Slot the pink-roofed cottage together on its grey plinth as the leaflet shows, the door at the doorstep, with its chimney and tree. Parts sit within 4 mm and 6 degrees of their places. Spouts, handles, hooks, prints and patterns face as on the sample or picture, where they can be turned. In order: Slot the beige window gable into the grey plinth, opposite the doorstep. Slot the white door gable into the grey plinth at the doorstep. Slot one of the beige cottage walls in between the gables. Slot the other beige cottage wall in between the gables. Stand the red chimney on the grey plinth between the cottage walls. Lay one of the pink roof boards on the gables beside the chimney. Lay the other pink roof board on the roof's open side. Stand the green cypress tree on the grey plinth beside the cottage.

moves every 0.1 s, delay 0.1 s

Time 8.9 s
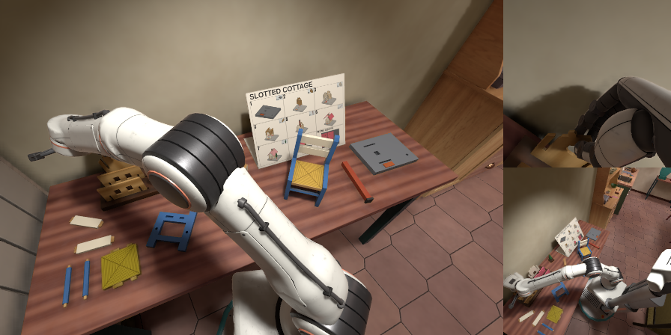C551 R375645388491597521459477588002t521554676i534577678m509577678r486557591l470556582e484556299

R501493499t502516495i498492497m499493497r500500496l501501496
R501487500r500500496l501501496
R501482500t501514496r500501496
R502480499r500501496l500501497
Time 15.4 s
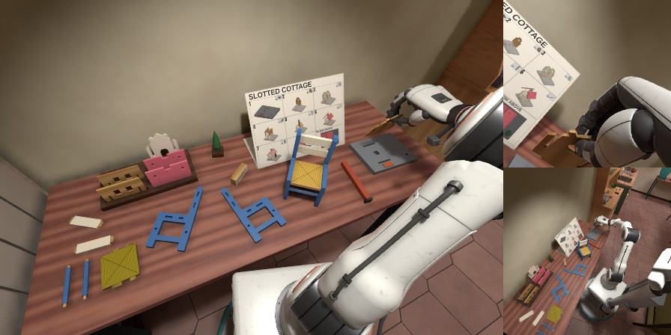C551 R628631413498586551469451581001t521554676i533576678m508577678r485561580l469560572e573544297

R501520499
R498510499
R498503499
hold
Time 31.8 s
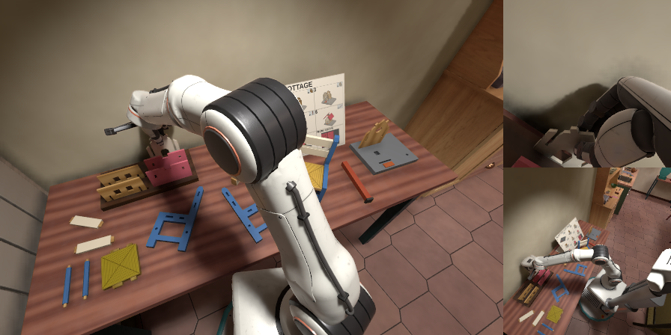C551 R413648406494599513460486591004t521552677i534576678m509577678r486557594l470556585e502546304

R501498499t502516495i499494498m499493497r500500496
R501493499t501515495i498492497m500492496r499500496l501501496
R501487499t501515495r499500496
R501482499r500500496l501501497
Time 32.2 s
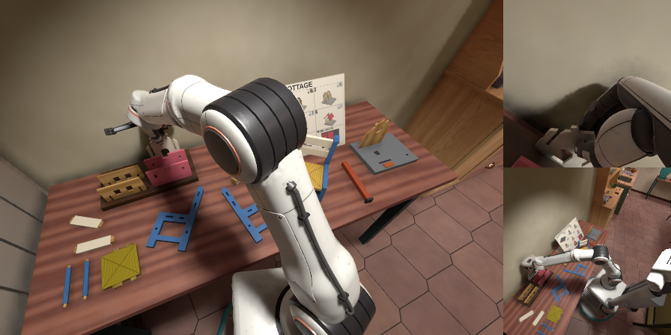C551 R414646406494599513461486591001t521554676i533576678m509576678r486557587l470557579e503546303

R501480499r500501496l500501497
R501473499
R502467499r500501496l500501497
R501463499
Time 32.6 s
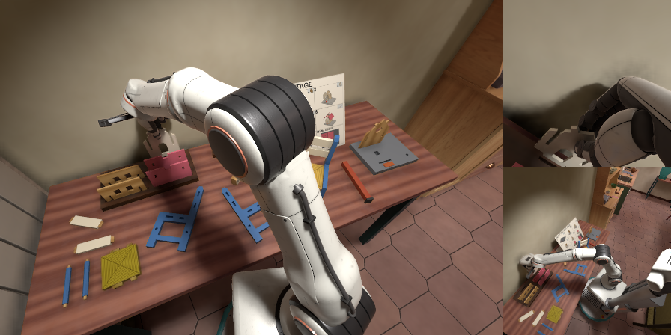C551 R414637406494599513461486591001t521554676i533576678m509576677r486558584l470558576e505544301

R501465499r500501497l500501497
R501471499
R501480499r499502498l500501498
R501488500
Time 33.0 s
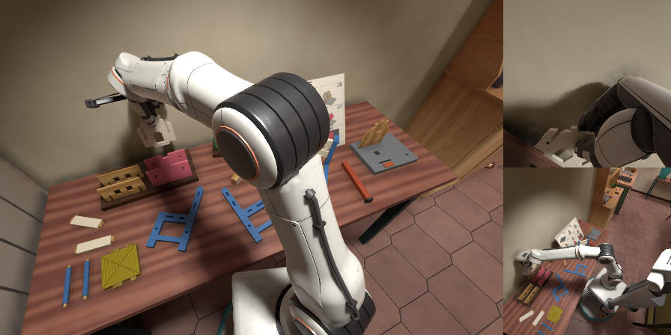C551 R413624406494599513461486591001t521554676i533576678m509576677r486559581l469559573e507542299

hold
Rt501516495r500502499
hold
R503498499
R511495497
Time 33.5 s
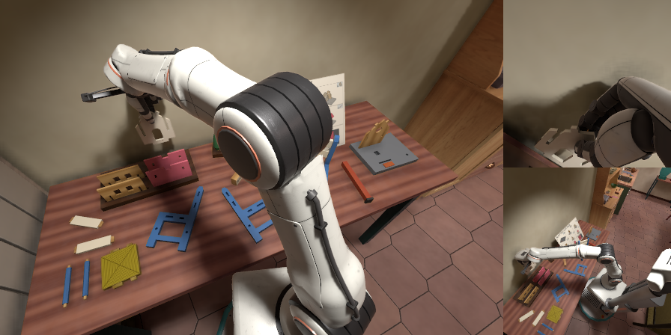C551 R414622407494599513460486591001t521554676i533576678m509576678r486561579l469559572e507542299

R521490496500499500500
R533484495500498499500
R543481494
R549481495500498499500
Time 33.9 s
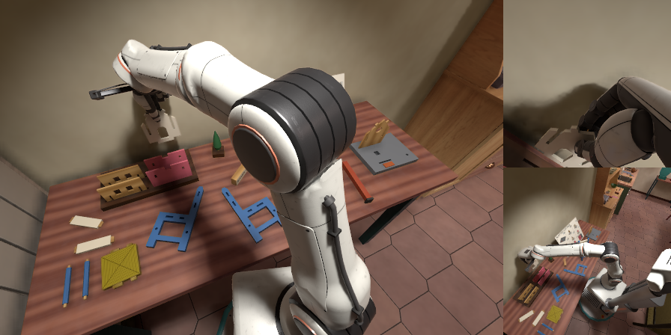C551 R424618405495599513459486590001t521554676i533576678m509576678r486561579l469559572e516537293

R552481496500498498500
R554482497500498498500
R554485498499498499500
R554486499499498499500
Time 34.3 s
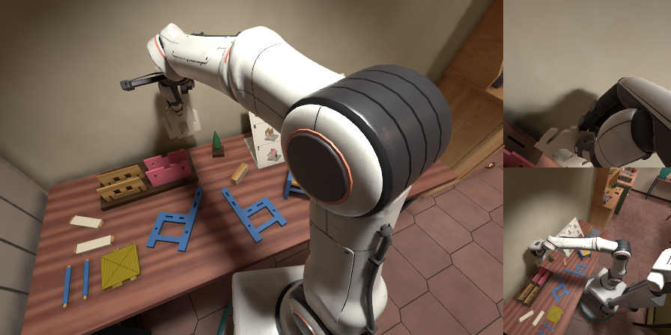C551 R449610404495599514456486589001t521554676i533576678m509576678r486561579l469559572e527533283

R555487500500499499500
R555489500501499499500
R555491501
R556492502501500500500
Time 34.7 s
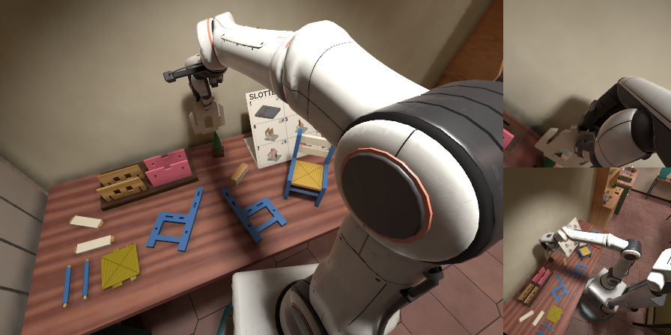C551 R472605405496599515454485588001t521554676i533576678m509576678r486561579l469559572e535531275

R556493502501500500500
R556494502
R555495502501500499500
R555497502501501499500
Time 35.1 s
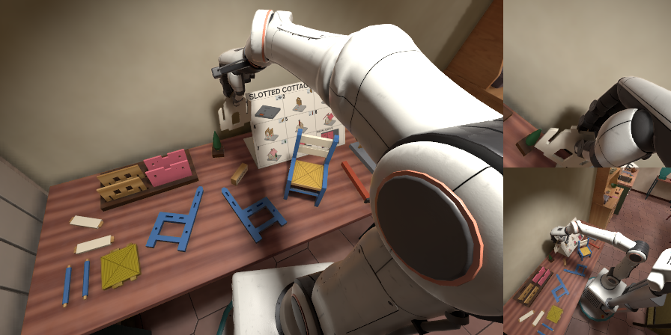C551 R496603406495598517454483587001t521554676i533576678m509576678r486561579l469559572e537531268

R555498502501501500500
R556500502501501500500
R555501502502502499500
R554501501502502499500
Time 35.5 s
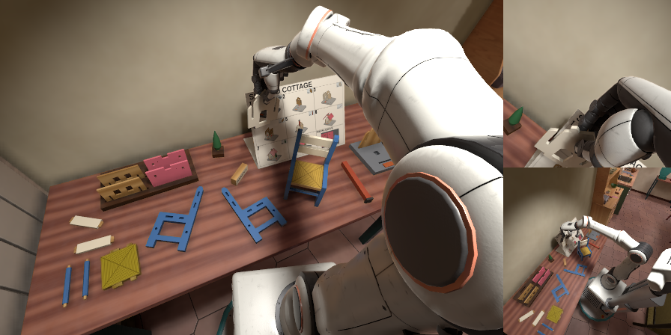C551 R519603408494598520456480587001t521554676i533576678m509576678r486561579l469559572e537531266

R556502500501502499500
R555504500501502500500
R555505500501502500500
R555507499501502500500
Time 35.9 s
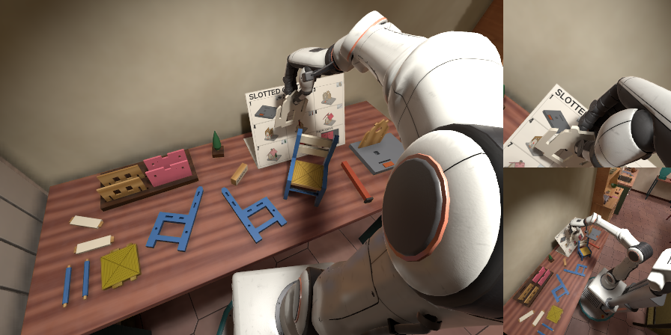C551 R540604408494597522458478588001t521554676i533576678m509576678r486561579l469559572e538531269

R555507498502503500500
R554508497502503500500
R553509497502502499500
R553511496502502499500
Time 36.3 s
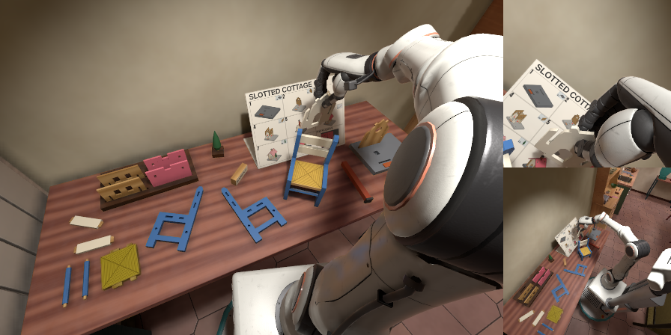C551 R564607408494597525461474588001t521554676i533576678m509576678r486561579l469559572e541531275

R553511495502503500500
R554512493503503500500
R553513492503502500500
R551513491504502499500i499493498m499492497
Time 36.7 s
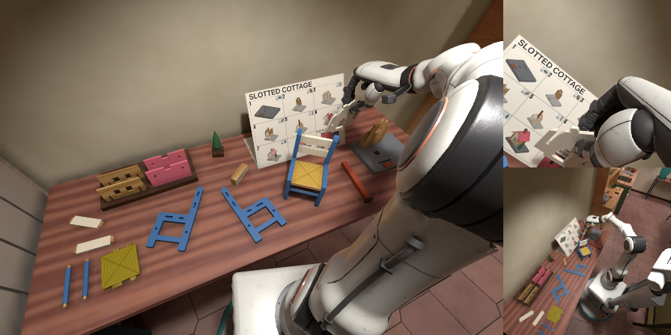C551 R590613406494595530464470588001t521554676i533576678m509576678r486561579l469559572e548533282

R550514490504502499500
R550516488505502499500
R551517487505502499500
R550518486505502499500
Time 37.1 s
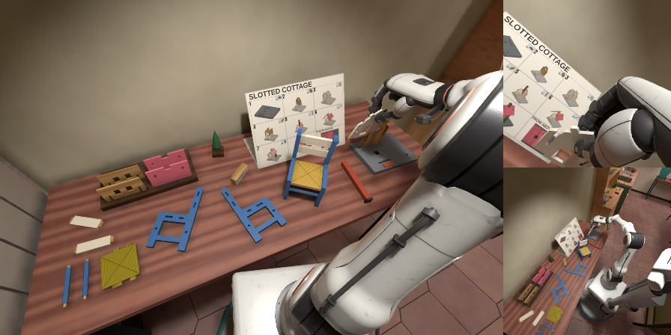C551 R609619402495593536466464587001t521554676i534576678m509576678r486561579l469559572e558536287

R549518484506502499500
R547519483507502499500
R545521483507502498500
R534528486505501498500
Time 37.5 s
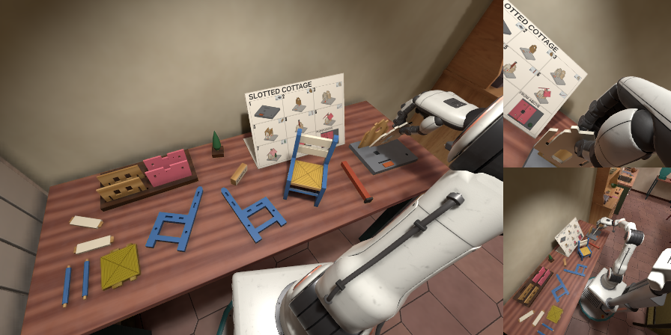C551 R633628395497589546468455583001t521554676i534576678m509576678r486561579l469559572e571541290

R519532491503500499500
R507530496
R501521499500501499500
R498511500
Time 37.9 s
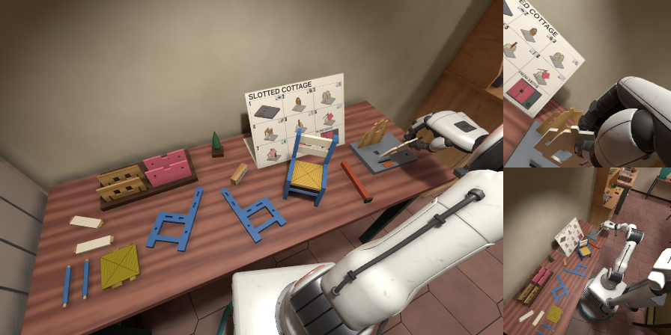C551 R639639393498587549468453582001t521554676i534576678m509576678r486561579l469559572e579545292

R498503500
hold
hold
hold
hold
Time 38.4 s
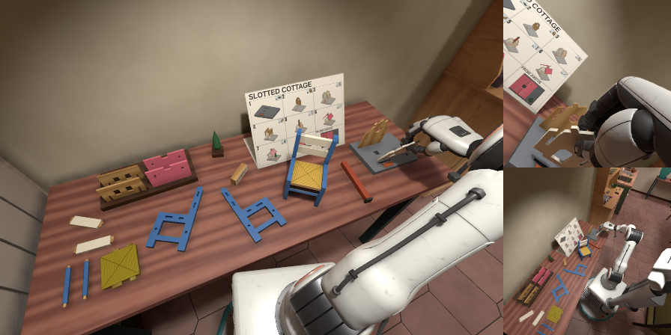C551 R639641393499587549468453582001t521554676i534576678m509576678r486561579l469559572e579546292

R498499500
R497499500
hold
R498498499
hold
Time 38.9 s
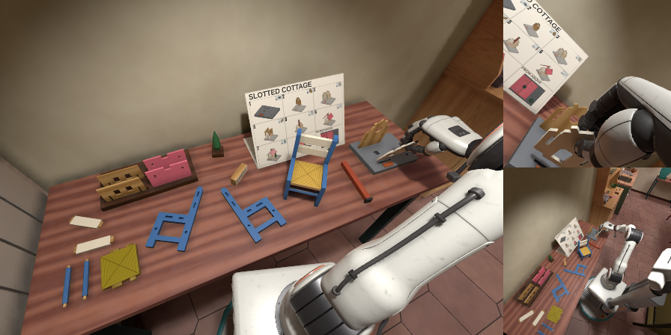C551 R638641394499587549468453582001t521554676i534576678m509576678r486561579l469559572e579545292

hold
R499500499
R499502500501500500500
R499504500
R498505499501499500500
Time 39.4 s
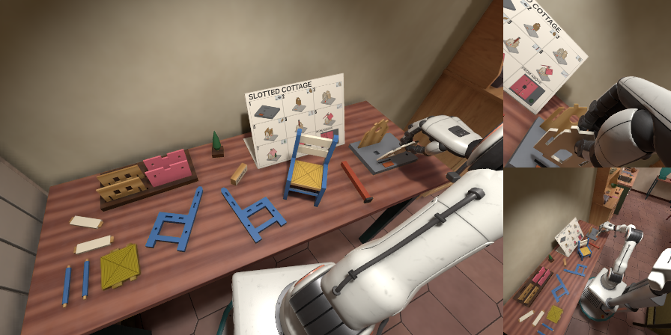C551 R638642394499587549468453582001t521554676i534576678m509576678r486561579l469559572e579546292

R498505499
R499505500501500500500
R499505501
R499505501
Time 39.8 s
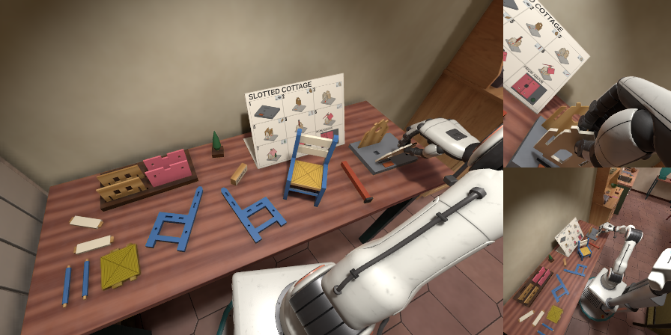C551 R638644394498586550467452581001t521554676i534576678m509576678r486561579l469559572e581547293

R499505500
R499504498
R499502495
R499501494
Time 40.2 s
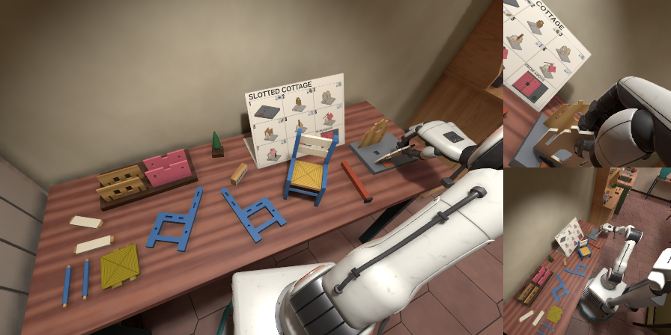C551 R638647394498586550467452581001t521554676i534576678m509576678r486561579l469559572e581547293

R498501495499500499500
R497501497498500499500
R496500500496500499500
R495499503495500499500
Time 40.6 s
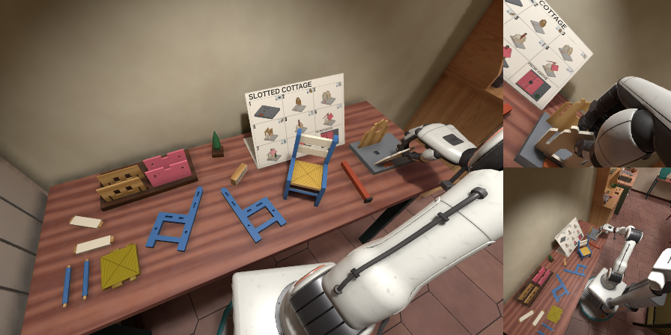C551 R637648392499587549467454582001t521554676i534576678m509576678r486561579l469559572e580546293

R495498505495500498500
R495498506495499498500
R496498506495499498500
R497499506495500499500
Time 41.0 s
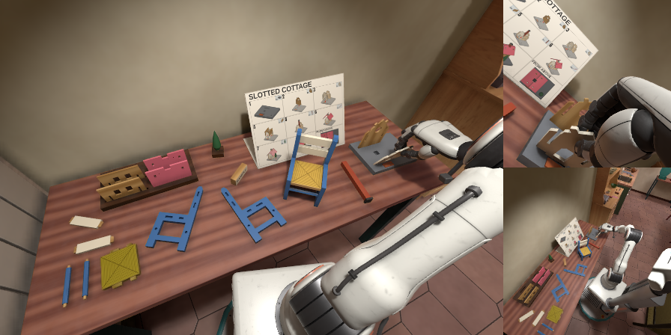C551 R636647394501591542465461585001t521554676i534576678m509576678r486561579l469559572e578545294

R497500506495500499500
R497500506495500499500
R497500507495500499500
R498500506495500500500
